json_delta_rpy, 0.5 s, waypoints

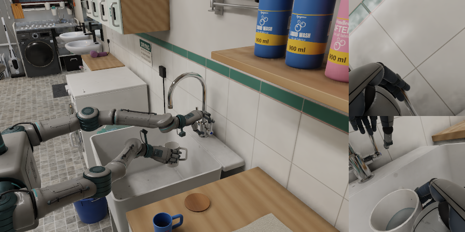R 715 201 823, 64 55 -54, 65 -76 -1, 70, tips 15 5 123, 21 91 122, 4 89 123, -13 86 119, -28 86 105. L 878 140 961, 69 6 -72, -72 -6 -69, 53, tips 15 -10 122, 21 -85 123, 4 -72 120, -12 -86 120, -27 -87 105. Camera 310 -896 1593, 32 84 -44, 93 -37 -3

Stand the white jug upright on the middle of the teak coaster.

{"right": {"position": {"x": 1.9, "y": -0.4, "z": -1.3}, "rotation": {"roll": 0.0, "pitch": 0.2, "yaw": 0.0}, "grip": 0.59, "thumb": {"thumb_x": 1.9, "thumb_y": 32.0, "thumb_z": -6.0}, "index": {"index_x": -0.4, "index_y": -17.6, "index_z": 0.9}, "middle": {"middle_x": 0.3, "middle_y": -9.2, "middle_z": -0.9}, "ring": {"ring_x": 0.3, "ring_y": -4.3, "ring_z": 0.0}}, "left": {"position": {"x": -18.0, "y": -3.1, "z": 6.5}, "rotation": {"roll": -0.1, "pitch": 1.6, "yaw": 0.0}, "grip": 0.74, "thumb": {"thumb_x": -0.1, "thumb_y": 0.1, "thumb_z": 0.0}, "index": {"index_x": -0.1, "index_y": -0.2, "index_z": 0.4}, "middle": {"middle_x": 1.0, "middle_y": -33.2, "middle_z": 0.9}, "ring": {"ring_x": 0.0, "ring_y": -0.1, "ring_z": 0.0}}}
